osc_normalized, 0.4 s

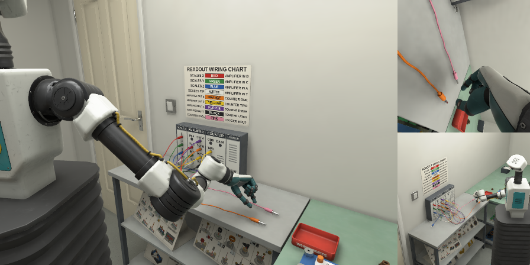R 308 -643 75, -33 -58 -75, 86 -50 1, 11, tips 15 28 124, 16 66 126, 6 43 74, -10 40 66, -22 39 59. Base. Camera -531 -563 595, 95 14 -28, 14 -99 -2

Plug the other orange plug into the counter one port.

[-0.056, -0.017, -0.055, -0.023, -0.004, -0.022, 0.76, 0.000, 0.000, 0.000, 0.000, 0.000, 0.000, 0.000, 0.000, 0.000, 0.000, 0.000, 0.000, 0.000, 0.000, 0.000, 0.000, 0.000, 0.000]
